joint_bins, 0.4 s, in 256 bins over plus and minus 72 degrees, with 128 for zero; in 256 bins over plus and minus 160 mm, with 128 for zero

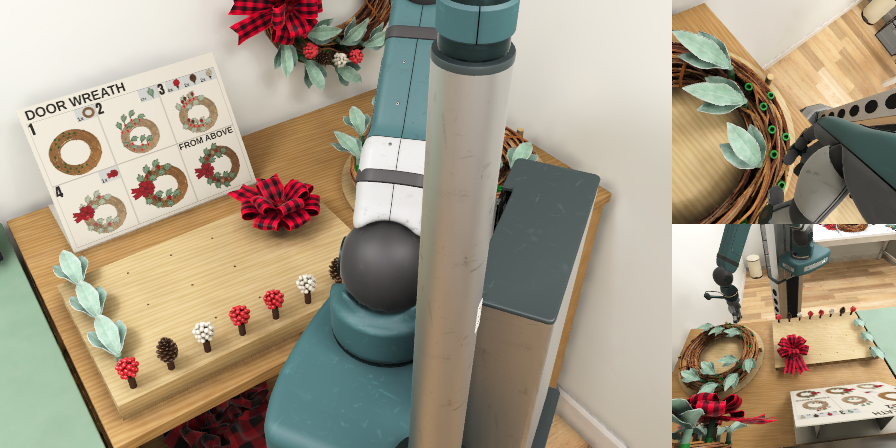R joints 79 43 93 44 128, 187 -549 120, 54 -28 -80, -71 36 -60, 20, tips 17 21 107, 18 67 107, 6 43 74. Torso joints 717. Base. Camera -165 583 940, 34 -69 -64, -91 -42 -3

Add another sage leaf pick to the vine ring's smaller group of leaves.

124 121 140 123 120 36 127 130 128 128 126 127 128 128 128 128 128 128 128
